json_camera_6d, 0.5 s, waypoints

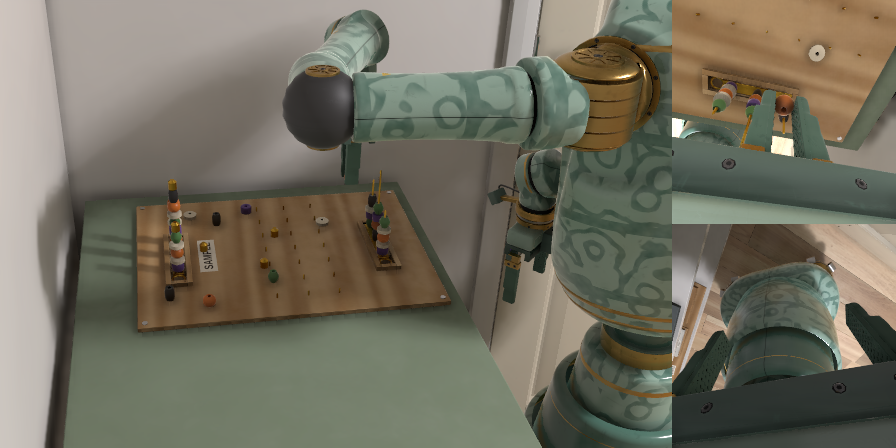R 332 99 1578, -3 86 50, 59 -39 71, 110. L 21 -79 1379, -4 87 50, -19 -50 85, 17. Base. Camera 1583, 3 -86 -50
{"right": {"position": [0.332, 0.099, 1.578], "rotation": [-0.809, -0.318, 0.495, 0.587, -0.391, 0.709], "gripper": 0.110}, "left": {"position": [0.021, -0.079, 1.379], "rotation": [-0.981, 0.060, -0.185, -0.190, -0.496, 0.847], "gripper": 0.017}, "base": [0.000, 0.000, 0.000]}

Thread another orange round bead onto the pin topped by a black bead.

{"right": {"position": [0.332, 0.099, 1.578], "rotation": [-0.809, -0.318, 0.495, 0.587, -0.391, 0.709], "gripper": 0.110}, "left": {"position": [0.059, -0.090, 1.392], "rotation": [-0.981, 0.063, -0.183, -0.189, -0.502, 0.844], "gripper": 0.000}, "base": [0.000, 0.000, 0.000]}
